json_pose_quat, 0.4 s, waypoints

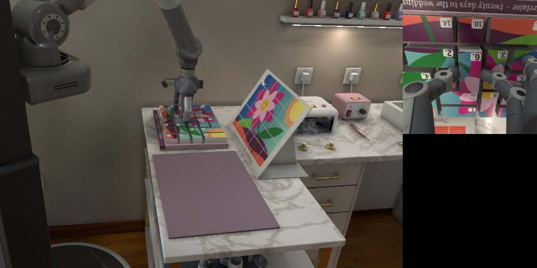R 623 4 72, 0 1 -100, 58 82 1, 33, tips 0 -29 175, 30 95 177, 0 27 178, -30 95 176. Base. Camera -403 -1050 717, 66 61 -44, 70 -71 6
{"arm": {"position": [0.623, 0.004, 0.072], "rotation": [0.002, -0.304, -0.953, -0.007], "gripper": 0.033, "thumb": [0.000, -0.029, 0.175], "index": [0.030, 0.095, 0.177], "middle": [0.000, 0.027, 0.178], "ring": [-0.030, 0.095, 0.176]}, "base": [0.000, 0.000, 0.000]}

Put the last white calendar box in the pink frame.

{"arm": {"position": [0.623, 0.003, 0.072], "rotation": [-0.002, -0.304, -0.953, -0.004], "gripper": 0.040, "thumb": [0.000, -0.033, 0.175], "middle": [0.000, 0.031, 0.178]}}
